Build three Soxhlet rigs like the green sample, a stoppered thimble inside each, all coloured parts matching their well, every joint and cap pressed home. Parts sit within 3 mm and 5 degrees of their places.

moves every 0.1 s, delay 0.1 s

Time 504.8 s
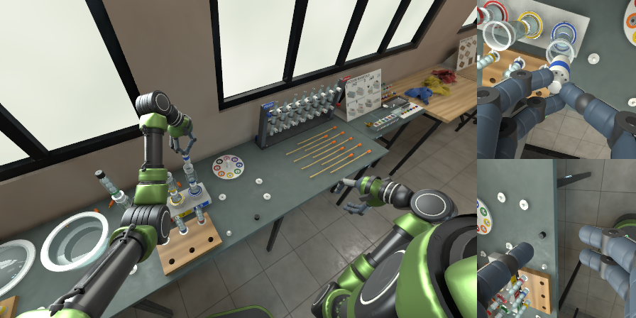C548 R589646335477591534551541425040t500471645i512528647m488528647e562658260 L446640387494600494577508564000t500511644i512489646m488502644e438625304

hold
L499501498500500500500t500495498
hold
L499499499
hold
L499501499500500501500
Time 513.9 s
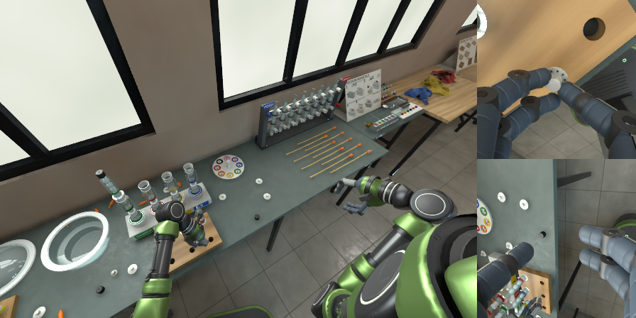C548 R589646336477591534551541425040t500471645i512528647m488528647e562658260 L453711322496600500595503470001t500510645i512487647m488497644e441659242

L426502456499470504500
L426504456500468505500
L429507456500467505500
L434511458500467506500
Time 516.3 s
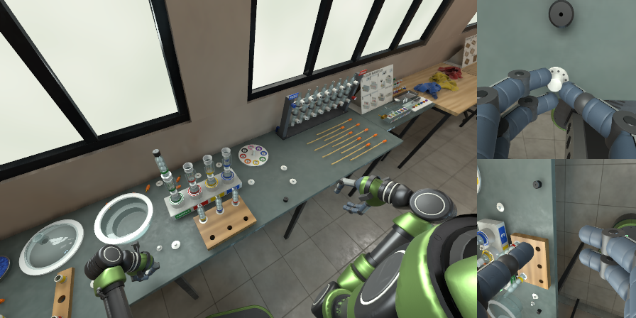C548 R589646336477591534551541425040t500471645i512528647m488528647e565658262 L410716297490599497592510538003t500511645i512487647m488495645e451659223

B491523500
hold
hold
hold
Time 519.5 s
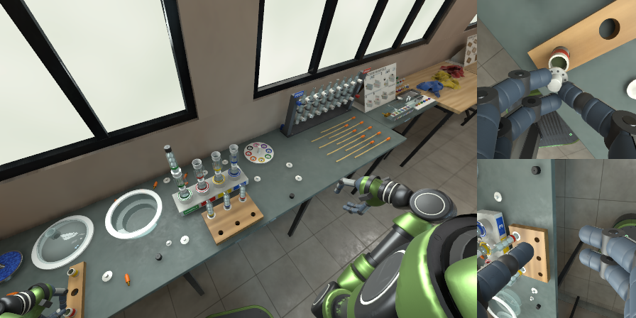C548 R589646336477591534551541425040t500471645i512528647m488528647e562658261 L349706268499600491517509598000t500510645i512487647m488498644e430659234

hold
Lt500497499
hold
hold
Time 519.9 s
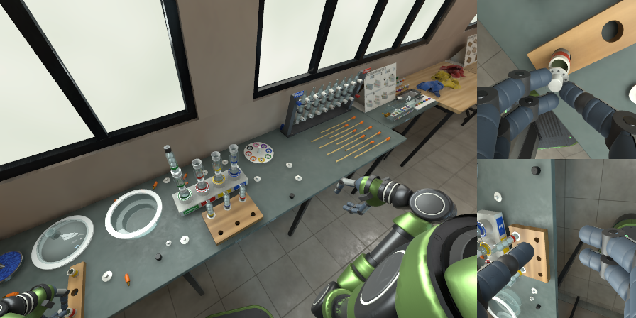C548 R589646336477591534551541425040t500471645i512528647m488528647e562658261 L349708268498600491517509598002t500511646i512487647m488495645e430659234

L500501499
L500503499501500500500
L499504499
L499505499
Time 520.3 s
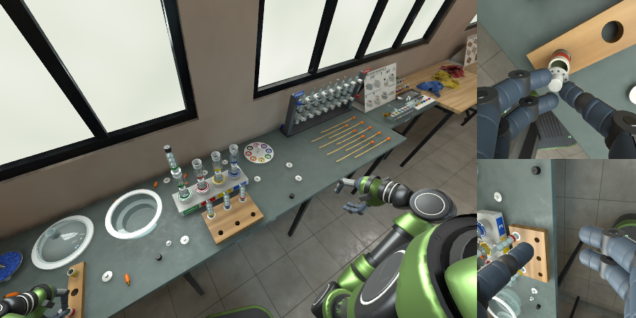C548 R589646336477591534551541425040t500471645i512528647m488528647e562658261 L349708268498600491517509598002t500511646i512487647m488495645e430659234

L499506499
L500506499
L500506500
L500506500
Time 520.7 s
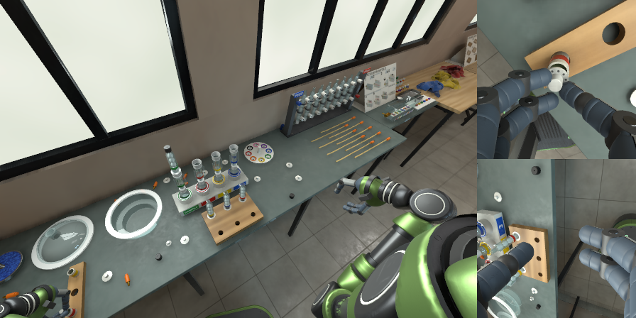C548 R589646336477591534551541425040t500471645i512528647m488528647e562658261 L349710268498600492517508598002t500511646i512487647m488495645e430659234

L500507499
L500507499
L500507499
L501506499
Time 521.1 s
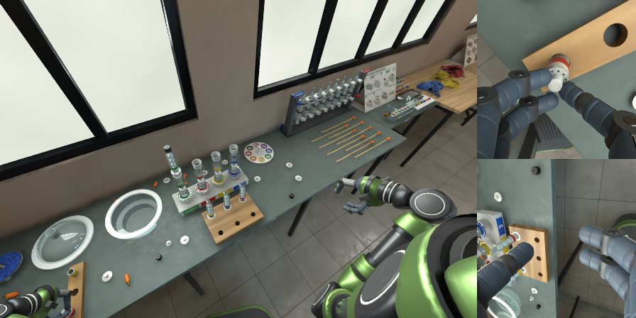C548 R589646336477591534551541425040t500471645i512528647m488528647e562658261 L348713268498600492517509598002t500511646i512487647m488495645e430659234

L501506499
L501507499
L500507499
L500509499501500499500t500496499
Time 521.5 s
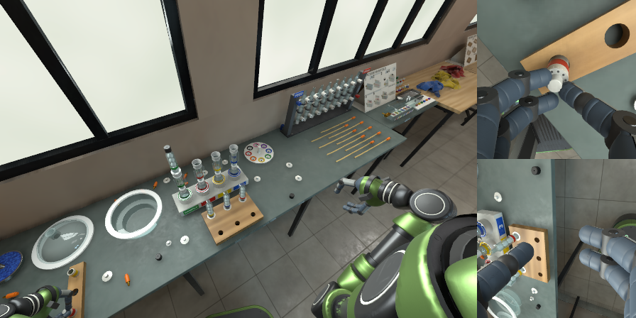C548 R589646336477591534551541425040t500471645i512528647m488528647e562658261 L348714268498600492517508598002t500510645i512487647m488495645e430659234

L500511499i500507498m500501500
L500513499t500495498
L500514498t500493497m500502499
L500516498t500492497i500508498m500502499
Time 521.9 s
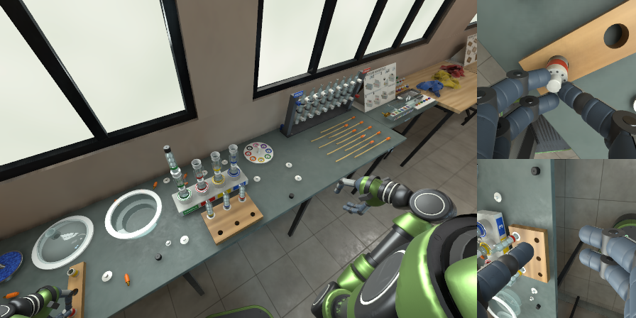C548 R589646336477591534551541425040t500471645i512528647m488528647e561658261 L347714269498600493517508598001t500510645i512486646m488496645e429659235

L498501499500500500500i500509498m500502499
L499501499500500499500
hold
hold
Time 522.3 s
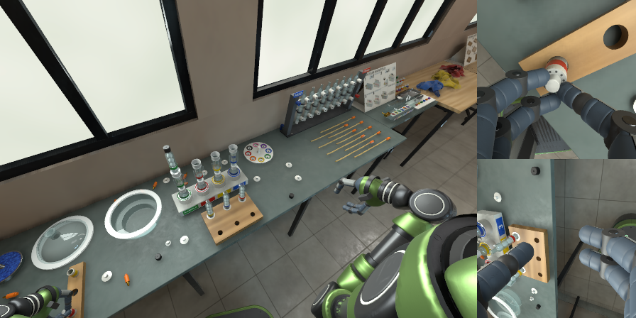C548 R589646336477591534551541425040t500471645i512528647m488528647e561658261 L348714269498600493517508598000t500509645i512486646m488497644e429659234

hold
hold
hold
hold
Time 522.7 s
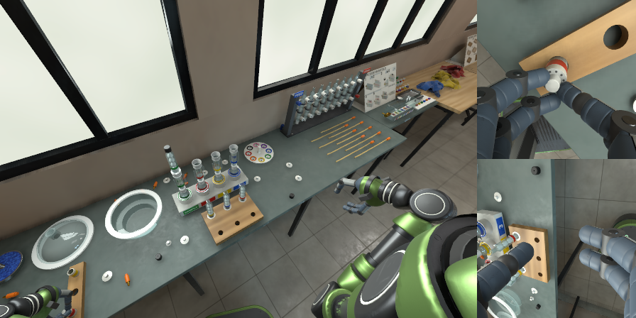C548 R589646336477591534551541425040t500471645i512528647m488528647e562658261 L348714269498600493517508598000t500509645i512486646m488497644e429659234

L501492498
L501481498
L502467499499501500500t500494498
L503456502t500497499i500507498m500498501
L510447512498503500500i500506498
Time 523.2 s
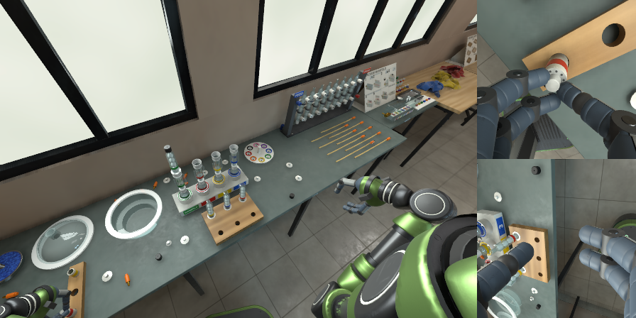C548 R589646336477591534551541425040t500471645i512528647m488528647e562658261 L349710268498600493517508598000t500509645i512486647m488497644e430659234

L519441523499505500500t500497499
L530442536499507500500
L538446544499509499500t500496498i500507498
L544453550500510499500t500495498i500508498m500501500
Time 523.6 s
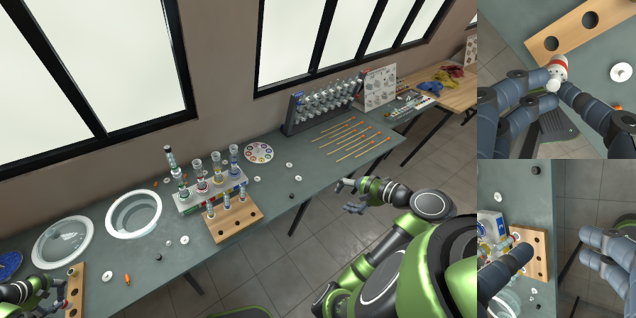C548 R589646336477591534551541425040t500471645i512528647m488528647e562658261 L353693274497600491521509597001t500509645i512486647m488496645e429659235

L548457553501511499500t500494497i500508497m500502499
L550461555503511499500t500493497i500509497
L551463556504511499500i500510497m500502499
L552465556504512498500t500493497
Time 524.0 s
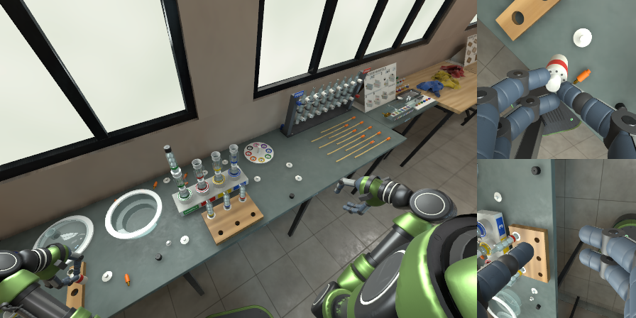C548 R589646336477591534551541425040t500471645i512528647m488528647e562658261 L367678290496600491532509594000t500509645i512486647m488497645e430659238

L553466557505512499500
L553466556505512499500i500510496
L554467556505512499500
L554467555505513499500
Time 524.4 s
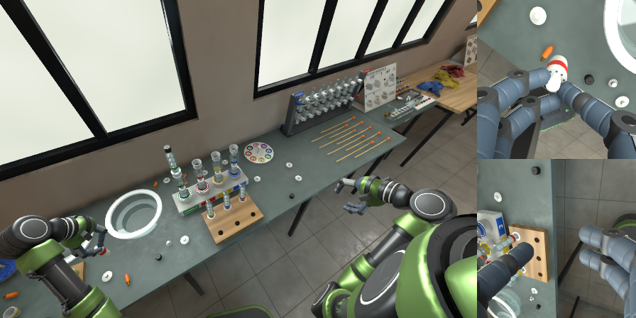C548 R589646336477591534551541425040t500471645i512528647m488528647e562658260 L384667308496600496544505590000t500509645i512486647m488497645e429658244

L555467555505513499500
L556467554505513499500
L556466554505513500500
L556466553504513500500
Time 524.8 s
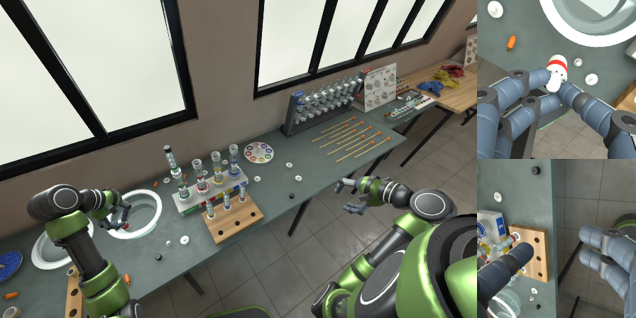C548 R589646336477591534551541425040t500471645i512528647m488528647e562658260 L401657326496600501556501583000t500509645i512486647m488497645e428656254

L556466553504512500500
L557465552503511501500
L557465552503511501500i500509497
L557465552502510502500
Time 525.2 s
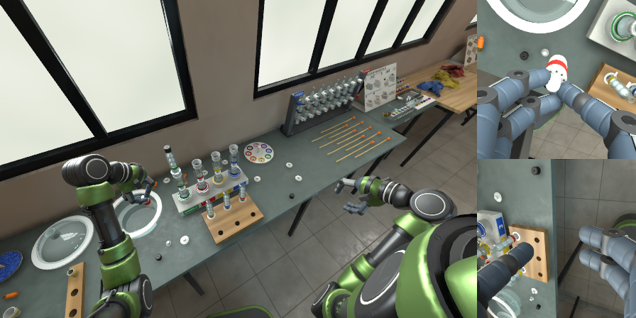C548 R589646336477591534551541425040t500471645i512528647m488528647e562658260 L419647343496600505567499575000t500509645i512486647m488497645e429651268

L556466552501510503500t500494498
L556466553499510504500t500497499i500507498m500498501
L555467555498510505500t500496498i500507497m500499500
L552470559497512506500t500496499m500498501
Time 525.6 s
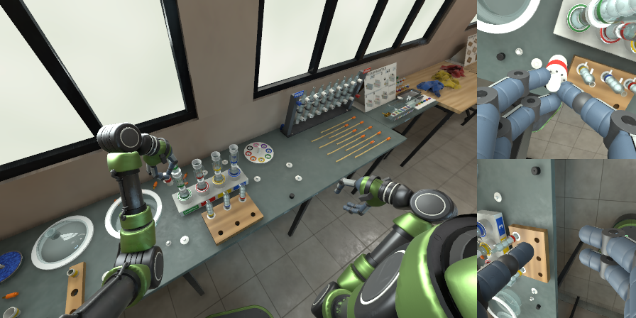C548 R589646335477591534551541425040t500471645i512528647m488528647e562658260 L437636360493600506575501567000t500509645i512486647m488497645e435642285

L546476562496513507500t500496498m500499500
L535488561496515505500t500495498i500508498m500501500
L522502556495515503500t500493497i500508497
L509520545495514498500i500509497m500502499
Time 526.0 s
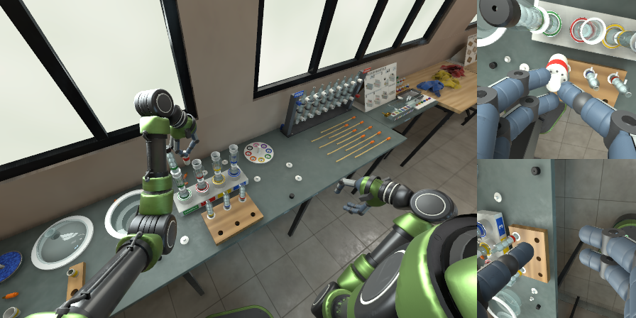C548 R589646335477591534551541425040t500471645i512528647m488528647e562658260 L453628379487599503583509556001t500509645i512486647m488496645e443627302

L500534533494511495500t500493497i500510496m500502499
L496538519496507494500
L495534509497503495500
L496522502
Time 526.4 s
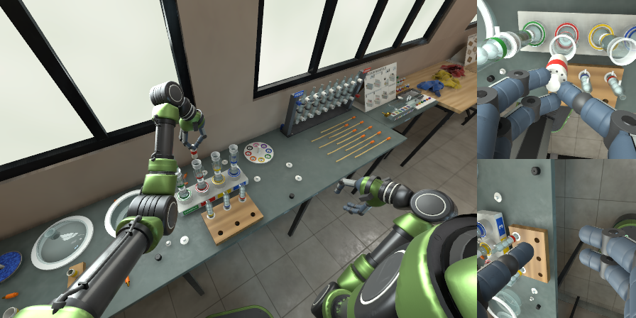C548 R589646335477591534551541425040t500471645i512528647m488528647e561658260 L455636391490599497589511543000t500509645i512486647m488498644e443619308

L498512499500500498500t500495498i500508497m500499500
Lt500497499i500506498m500497501
L499501498
hold
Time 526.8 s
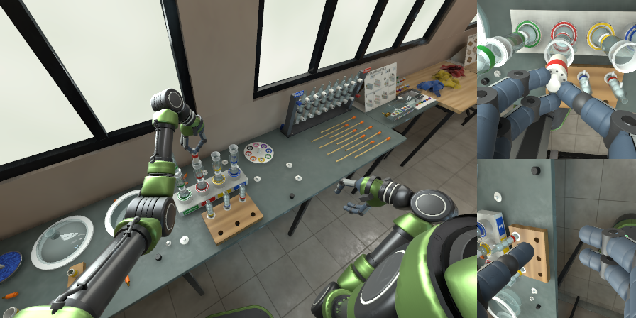C548 R589646335477591534551541425040t500471645i512528647m488528647e562658260 L455642392492600496590508543001t500509645i512486647m488497645e442620308

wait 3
L499499498
hold
hold
L498506499501500501500
L497513500502500501500
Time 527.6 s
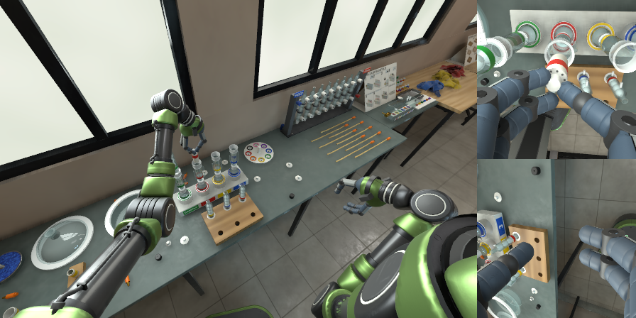C548 R589646335477591534551541425040t500471645i512528647m488528647e562658260 L455642392492600497590508543002t500510645i512486647m488495645e442620307

L497521500
L498525500502500501500
L499527499
L499528499
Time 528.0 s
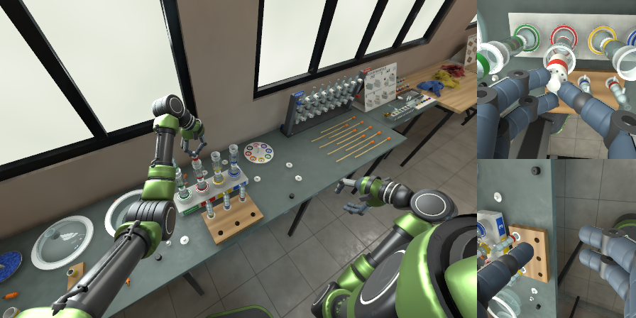C548 R589646335477591534551541425040t500471645i512528647m488528647e562658260 L454647393491600498590508543002t500510645i512486647m488495645e442623306

L499527498
L499524499
L499517498
hold
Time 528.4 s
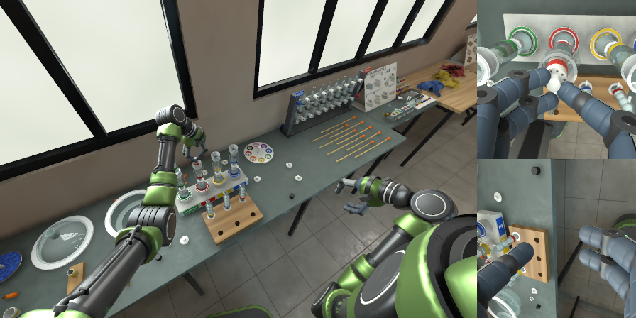C548 R589646335477591534551541425040t500471645i512528647m488528647e562658260 L454656393491600499590509543002t500510645i512486647m488495645e442626303

hold
hold
hold
Lt500504499i500497499
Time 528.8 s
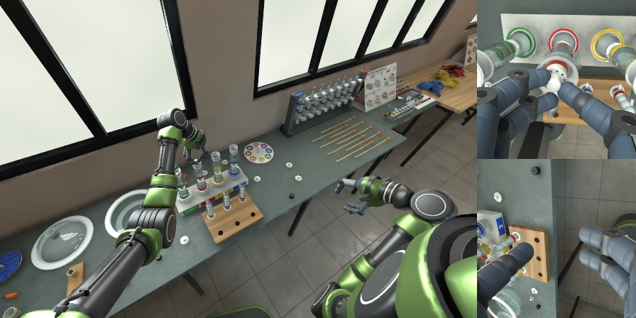C548 R589646335477591534551541425040t500471645i512528647m488528647e562658260 L454658393491600499590509543002t500510645i512486647m488495645e442626303

Lt500503499
Lt500503499
Lt500504500i500495500
Lt500502501i500496501
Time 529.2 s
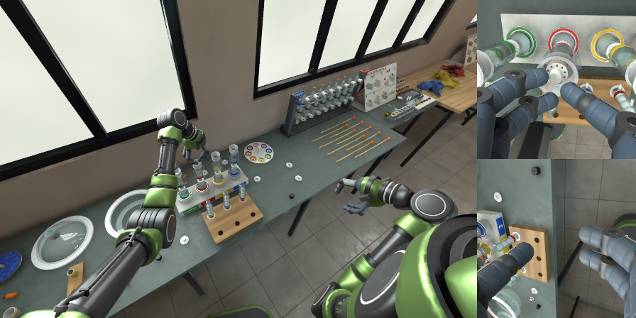C548 R589646335477591534551541425040t500471645i512528647m488528647e562658260 L454658393491600499590509543006t500512644i512484646m488495645e442626303

hold
hold
hold
hold
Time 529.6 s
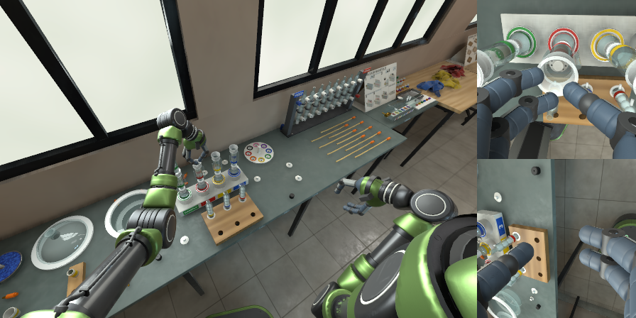C548 R589646335477591534551541425040t500471645i512528647m488528647e562658260 L454658393491600499590509543010t500515645i512480647m488495645e442626303

L500488499501501501500t500505500i500501500m500486501
L502479497501503504500
L507474493502507509500m500489501
L511480485502510515500
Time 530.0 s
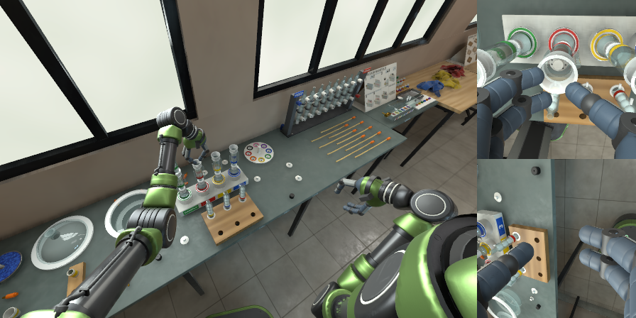C548 R589646335477591534551541425040t500471645i512528647m488528647e562658260 L454656392490599500590509542017t500518645i512481647m488486646e443626303

L512495471501513517500
L509511458500515517500
L499528447498514512500
L488539441497512507500
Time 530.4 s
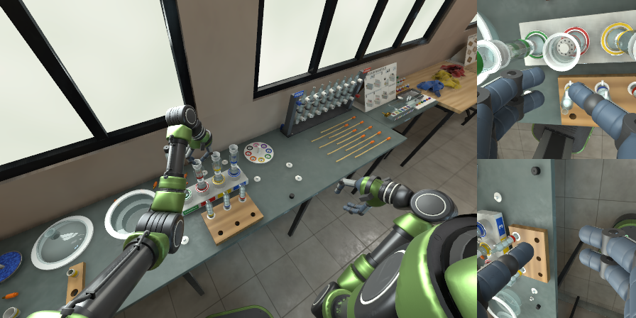C548 R589646335477591534551541425040t500471645i512528647m488528647e561658260 L457653386474596504592524531021t500519645i512481647m488482646e448630299

L476547440496510501500
L469550441495508497500
L464551443495506495500
L463551445495504494500
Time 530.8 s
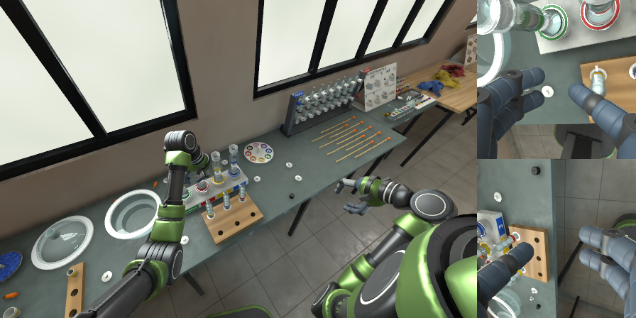C548 R589646335477591534551541425040t500471645i512528647m488528647e561658260 L452666368470595504594529518021t500520645i512481647m488482646e445643284

L461550446496501493500
L460550446496499492500
L459551447497496492500
L459552448498494491500
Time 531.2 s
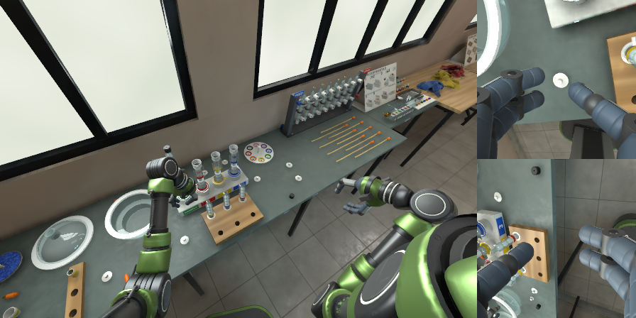C548 R589646335477591534551541425040t500471645i512528647m488528647e562658260 L440682351477597501596523514021t500520645i512481647m488482646e439653267

L460554451499492492500
L461555454499491492500
L467555462500492493500
L474552471501494495500
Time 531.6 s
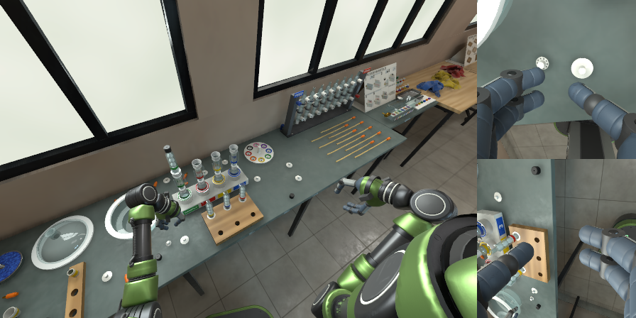C548 R589646336477591534551541425040t500471645i512528647m488528647e562658260 L427699336486599497597514521021t500520645i512481647m488482646e437658251

L483544482501496497500
L491534490
L496521496500500499500
hold
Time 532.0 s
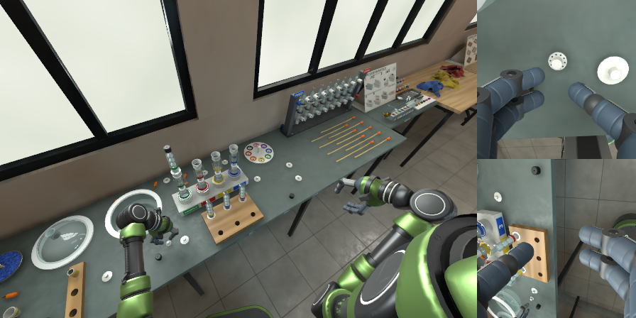C548 R589646336477591534551541425040t500471645i512528647m488528647e562658260 L421714329491600497596509526021t500520645i512481647m488482646e437659244

hold
hold
hold
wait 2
L500499500
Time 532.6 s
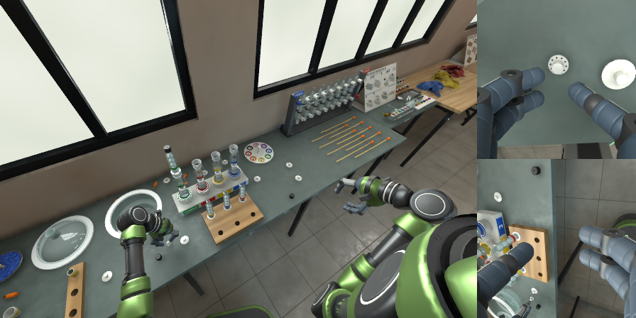C548 R589646336477591534551541425040t500471645i512528647m488528647e562658260 L420717329492600497596509526021t500520645i512481647m488482646e437659244

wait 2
L500509500501500501500
L500519500
L500526500501499501500
L500525500
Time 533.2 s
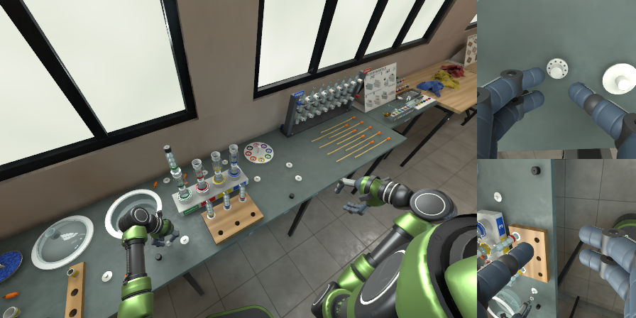C548 R589646336477591534551541425040t500471645i512528647m488528647e562658260 L420720329491600498596509526021t500520645i512481647m488482646e437659244

L500517500
L500509499
hold
hold
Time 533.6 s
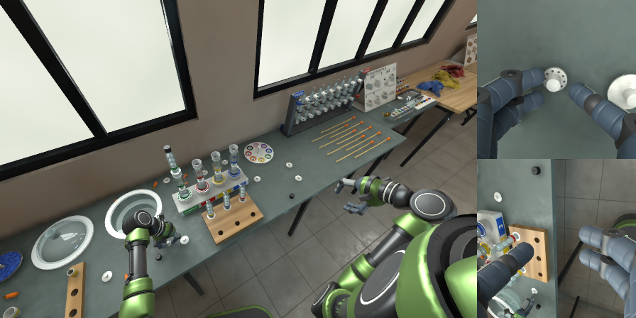C548 R589646336477591534551541425040t500471645i512528647m488528647e562658260 L420726329491600498596509527021t500520645i512481647m488482646e437659244

hold
Lt500496500i500505500m500504500
Lt500495500i500506500m500505500
Lt500495500i500506500
Lt500495500i500506500m500505500
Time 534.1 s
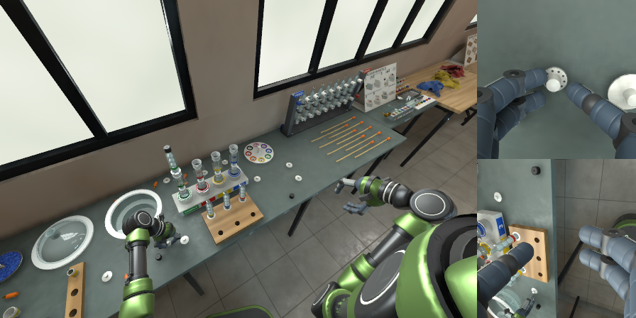C548 R589646336477591534551541425040t500471645i512528647m488528647e562658260 L420726329491600498596509527015t500517645i512484647m488485647e437659244

Lt500495500i500506500m500505500
Lt500495500i500506500m500505500
Lt500501500i500501499m500505500
Lm500505500
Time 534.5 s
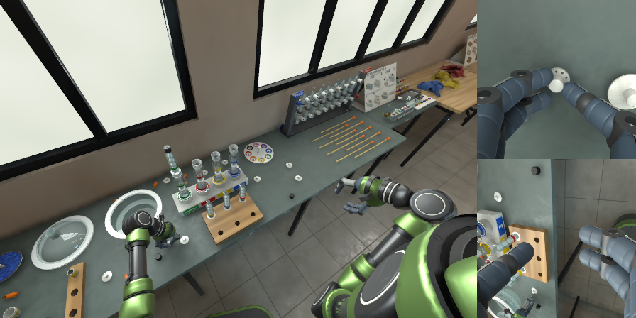C548 R589646336477591534551541425040t500471645i512528647m488528647e562658260 L420726329491600498596509527006t500513646i512489648m488490647e437659244

Lt500497499i500504499m500501500
Lt500493498i500506499m500501499
Lt500490497i500508498m500503498
Lt500490496i500510496m500505497
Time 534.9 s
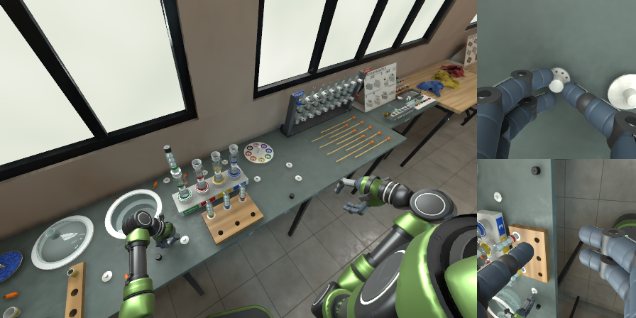C548 R589646336477591534551541425040t500471645i512528647m488528647e562658260 L420726329491600498596509527004t500512646i512489648m488493646e437659244

L499498499i500511495m500504498
L499488499501499499500i500512495
L497477497502496498500
L488465490502489496500
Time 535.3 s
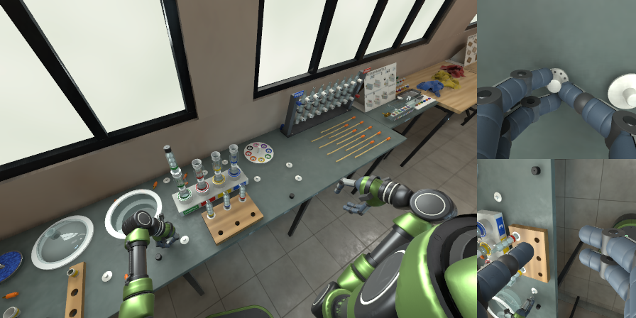C548 R589646336477591534551541425040t500471645i512528647m488528647e562658260 L420725329491600498596509527000t500510645i512488648m488498644e437659244

L475460481501482495500
L457460474499477495500
L443464469497476496500
L432469468496475498500
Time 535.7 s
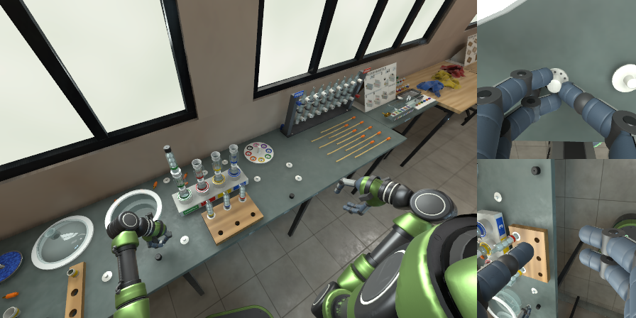C548 R589646336477591534551541425040t500471645i512528647m488528647e562658260 L414714325496600499591504542000t500510645i512488648m488498644e437659240

L427473468495474499500
L423477470495473501500
L421480472496471502500
L420483474497470503500
